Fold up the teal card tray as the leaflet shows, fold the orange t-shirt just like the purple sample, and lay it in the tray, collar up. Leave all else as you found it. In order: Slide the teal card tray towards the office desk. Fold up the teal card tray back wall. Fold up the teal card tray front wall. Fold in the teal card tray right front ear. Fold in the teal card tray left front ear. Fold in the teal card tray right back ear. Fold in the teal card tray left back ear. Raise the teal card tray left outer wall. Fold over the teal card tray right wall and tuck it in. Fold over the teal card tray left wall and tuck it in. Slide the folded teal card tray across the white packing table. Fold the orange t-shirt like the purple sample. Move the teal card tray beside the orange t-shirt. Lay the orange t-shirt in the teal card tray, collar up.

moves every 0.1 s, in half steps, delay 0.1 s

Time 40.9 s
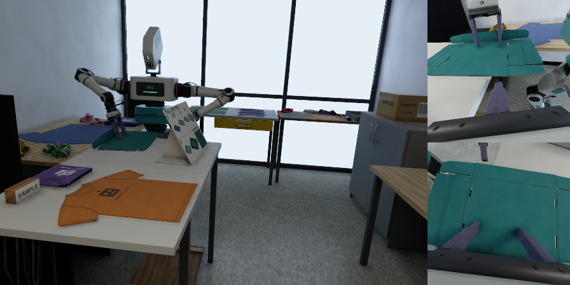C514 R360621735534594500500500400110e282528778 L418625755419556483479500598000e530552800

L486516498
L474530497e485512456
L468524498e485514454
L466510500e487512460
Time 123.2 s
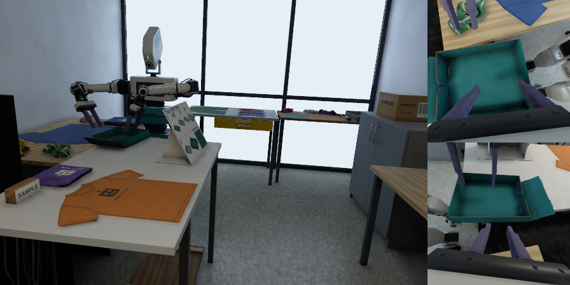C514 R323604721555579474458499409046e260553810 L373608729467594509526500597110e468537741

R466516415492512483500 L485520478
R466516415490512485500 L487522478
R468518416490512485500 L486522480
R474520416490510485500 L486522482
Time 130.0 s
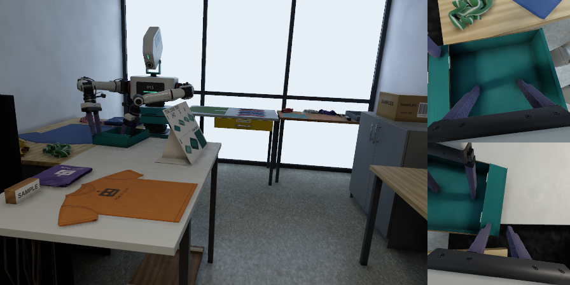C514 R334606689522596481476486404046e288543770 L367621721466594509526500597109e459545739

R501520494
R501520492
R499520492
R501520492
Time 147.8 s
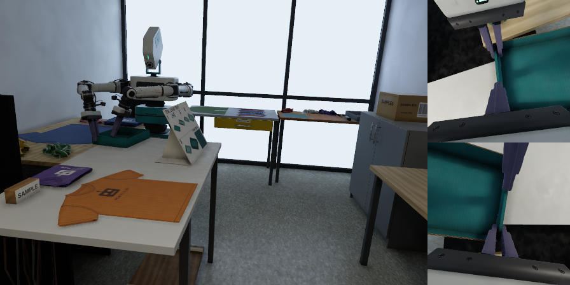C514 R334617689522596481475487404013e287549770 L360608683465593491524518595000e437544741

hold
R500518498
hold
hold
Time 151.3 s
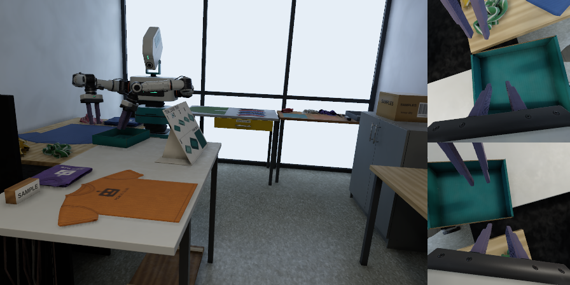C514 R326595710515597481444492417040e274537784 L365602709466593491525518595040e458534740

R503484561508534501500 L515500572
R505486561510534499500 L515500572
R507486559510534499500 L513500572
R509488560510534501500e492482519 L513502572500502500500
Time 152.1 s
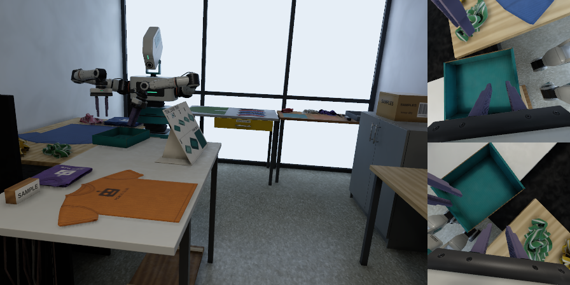C514 R328588737505599487410499456040e269531794 L372602741465593490525520595040e469527743

R509486560510534499500 L514512566e503484504
R509488561510534501500 L509520539
R509488561508534501500 L503528512
R511488560508534501500 L500534500
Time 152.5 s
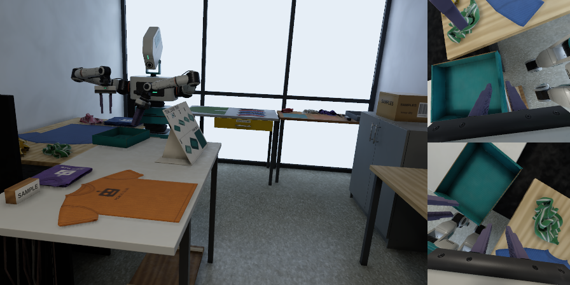C514 R330585751502600492402500481040e268529797 L374605752465593490525520595040e469524744

R511486560510534501500 L498534500
R511486560510534499500e498484516 L500528500
R507488555508532499500 L500522500
R506492535504520500500 L500512500
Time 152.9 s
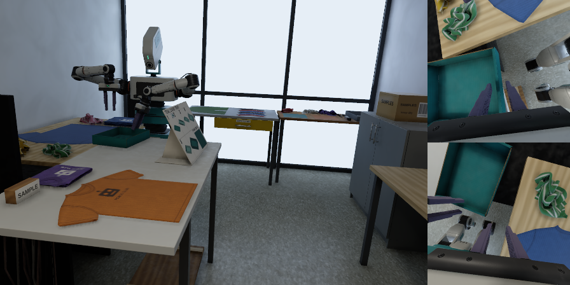C514 R332582764500600498400501507040e267526801 L374612752465593491525519595040e468528743

R503498510502506500500
hold
hold
R500500500
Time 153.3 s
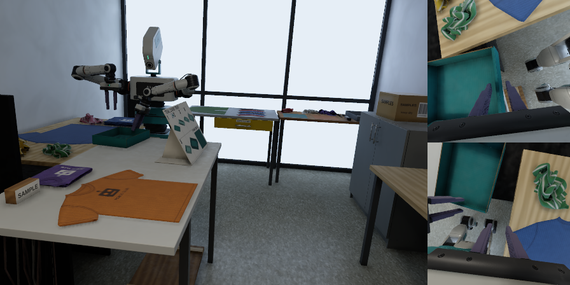C514 R333582767500600499401500513040e267525802 L374613752465593491525519595040e468529743

hold
R500498500
R500496502
hold
hold
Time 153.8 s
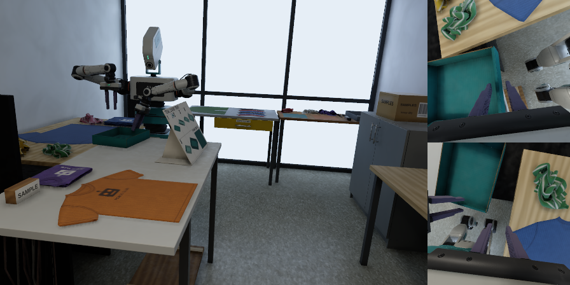C514 R333581767500600499401500513040e267525802 L374613752465593490525519595040e468529743

hold
L500500500500500500474
hold
hold
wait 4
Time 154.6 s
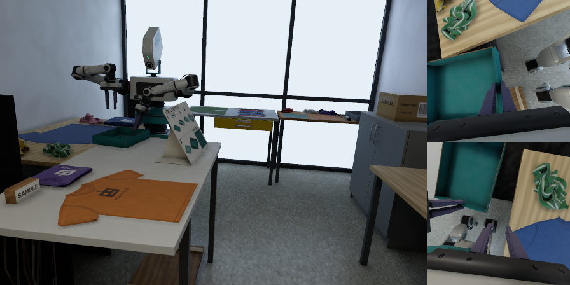C514 R333581767500600499401500513040e267525802 L374613752465593490525519595014e468529743

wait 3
L500500496
L506500485500498500500
L511502475
R502500500 L512502469500498500500
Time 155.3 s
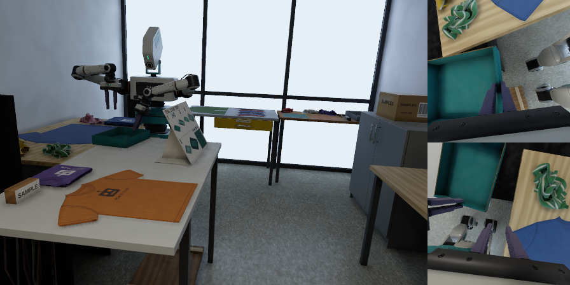C514 R333581767500600499401500513040e267525802 L375613749465593490524519595014e469529743

L515500462500496500500
L518500450500494500500
L523500444500494500500e521498507
L523500440500494500500e521498507
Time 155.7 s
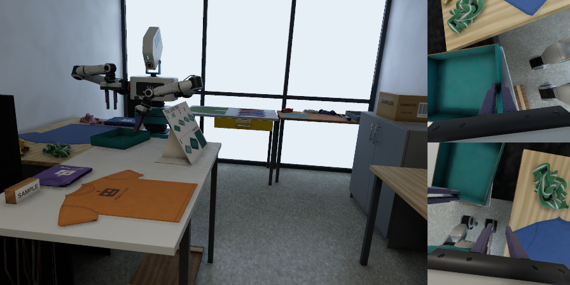C514 R333581767500600499401500513040e267525802 L378613740465593490521519596015e474531743

L523500440498494500500e522506505
L523500440498494500500
L523500440500492500500
L521500440500494500500
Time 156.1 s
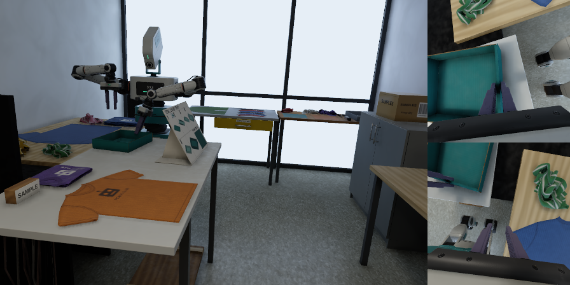C514 R333581767500600499401500512040e267524802 L384613727466593488517519597015e479532745

L520500438500494500500
L518500438498494500500
L515500439498494500500
L511500439500492500500
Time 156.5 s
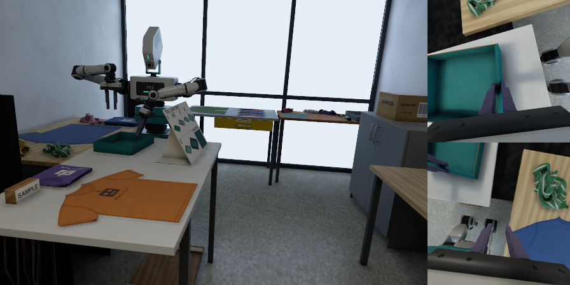C514 R333581767500600499401500513040e267524802 L388613713467593486513519597015e481534745

L508500436500492500500
L506500436498494500500
L504500438498494500500
L504500436500494500500
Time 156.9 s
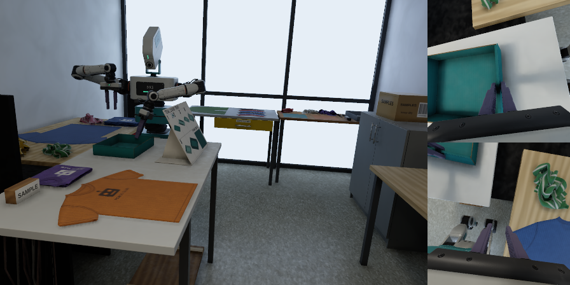C514 R333581767500600499401500513040e267524802 L390613700467593485508519598014e479537744

L502500436500494500500e473502493
L502500436498494500500e471504492
L504498434498494500500
L504500436500494500500
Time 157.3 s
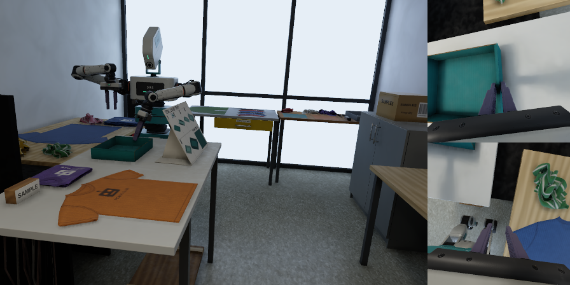C514 R333581767500600499401500513040e267525802 L391613685468593484504518598014e472539742

L502500436498494500500
L502500438498492500500
L504500438
L503500444498494500500
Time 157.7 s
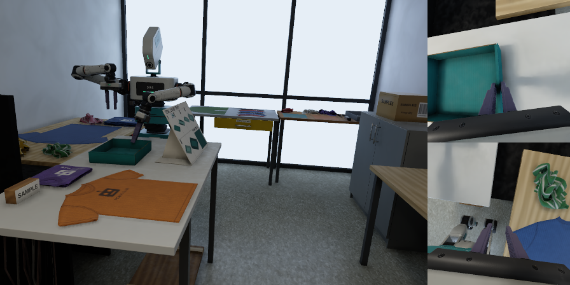C514 R333581767500600499401500513040e267525802 L391613671469593482499518598014e463542740

L501500456
L502500468498496500500
L502500480
L501500490
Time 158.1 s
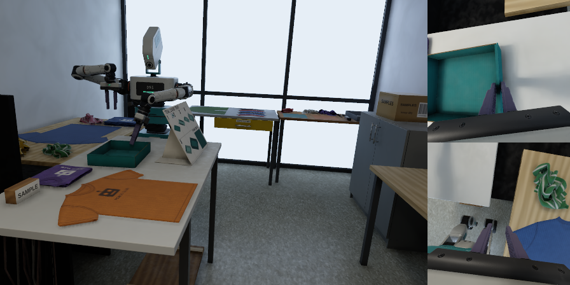C514 R333581767500600499401500513040e267525802 L392613663469593481496519598015e453545739

hold
hold
L500500500500500500526
hold
hold
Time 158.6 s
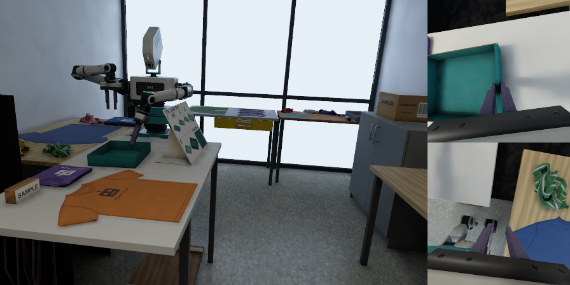C514 R333581767500600499401500513040e267525802 L392613662470593481496519598014e452546739

hold
hold
hold
L500498500
L504490502
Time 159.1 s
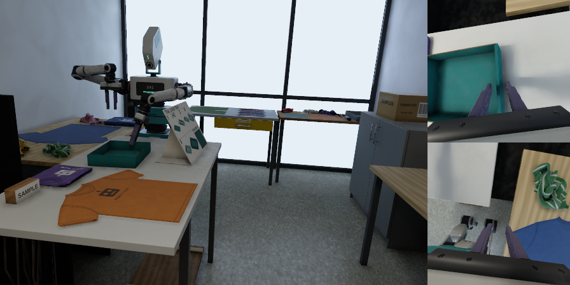C514 R333581767500600499401500513040e267525802 L392613662470593481496519598041e452546739

L507476507
L514460516500496500500
L521448529502490500500
L525450541504484498500
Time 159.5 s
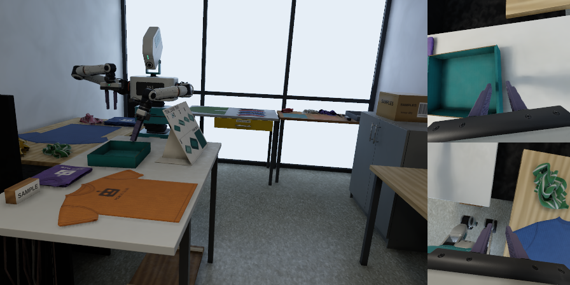C514 R333581767500600499401500513040e267525802 L394607665470593480494519598041e457542739

L524460553508478497500
L520472565510474497500
L520478571510470497500e548456520
L521480573510468497500
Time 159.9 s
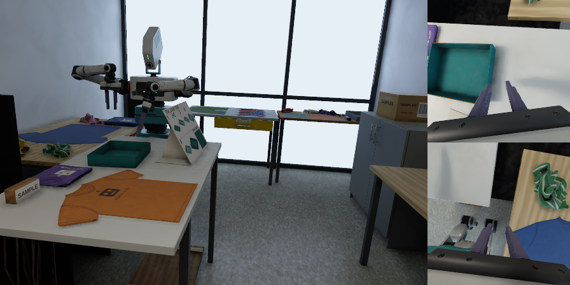C514 R333581767500600500401500513040e267525802 L399599677475595480477514596041e469533742

L521480573510466497500
L521482573510466497500
L519482573510468497500
L519482575510468497500
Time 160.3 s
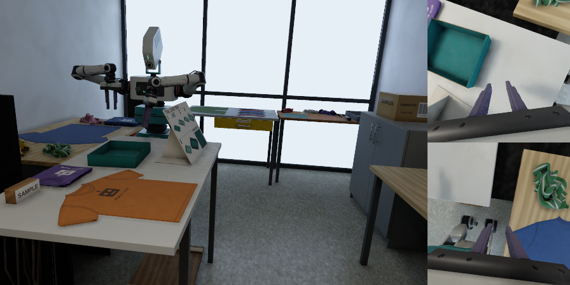C514 R333581767500600500401500513040e267525802 L404594693482596481453509588041e478525747

L521480575510466497500
L521480573512466497500
L521482573512468497500
L521484573510468497500e517472522
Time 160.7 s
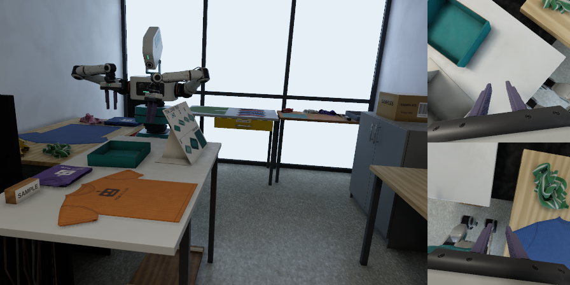C514 R333581767500600500401500513040e267525802 L408590710488598484432504573041e484519751

L525484574510466497500e517470524
L527484574510466497500
L529486572510468497500
L531488572510468497500
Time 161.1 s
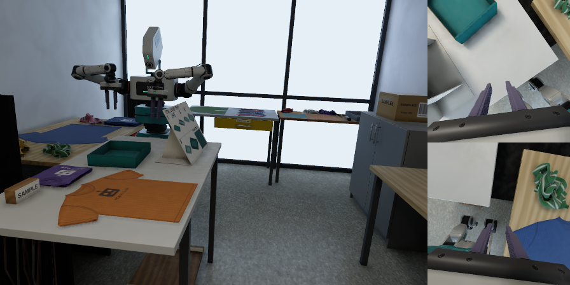C514 R333581767500600499401500512040e267524802 L414586726493599488416501554041e489513757

L531488572510468497500
L531488572511468495500
L529488574513468495500e521484529
L531488574512466497500e524484533
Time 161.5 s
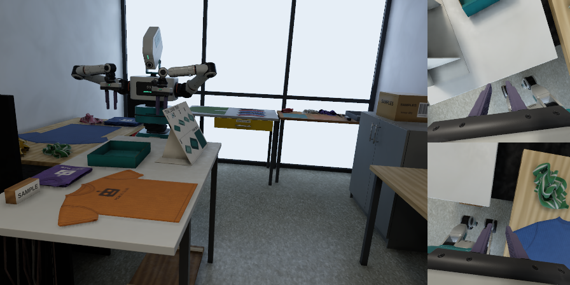C514 R333581767500600500401500513040e267524802 L421583743498600494405500532041e495510763

L532488570510468497500
L520492547506478497500
L506498517
L500500502
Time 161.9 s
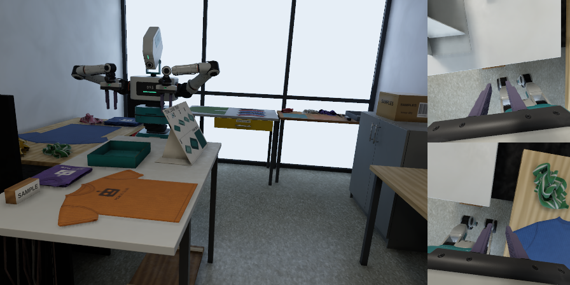C514 R333581767500600499401500513040e267525802 L426581755500600499401500512041e500508769

hold
hold
R500492500e500492500 L500494500e502494500
R500478500e500478500 L500478500e502480500
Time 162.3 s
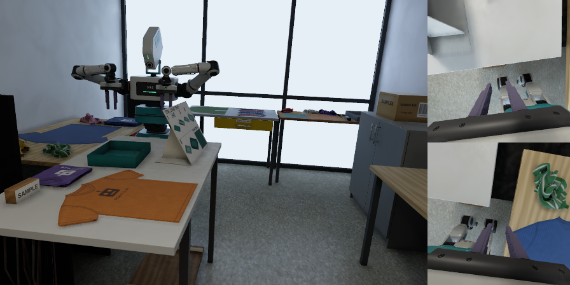C514 R333581767500600499401500513040e267525802 L426581755500600500401500513041e500508769

R500462500e500464500 L500462500e502466500
R500452500e500456500 L500452500e502458502
R500450500e502456500 L500452500e502456502
R500458500e500460500 L498458498e500458500
